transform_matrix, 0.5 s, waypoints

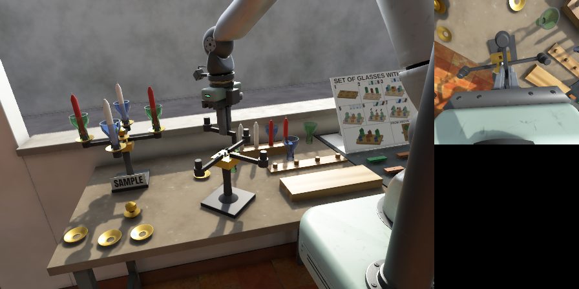R 413 284 224, -1 -1 -100, 62 -78 0, 7. Base. Camera -282 416 488, 91 -14 -40, -18 -98 -7
matrix: 0.781 0.625 -0.010 0.413 0.625 -0.781 -0.005 0.284 -0.011 -0.002 -1.000 0.224; gripper: 0.007
base: 0.000 0.000 0.000

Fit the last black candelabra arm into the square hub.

matrix: 0.753 0.658 0.001 0.430 0.658 -0.753 0.000 0.318 0.001 0.001 -1.000 0.197; gripper: 0.000
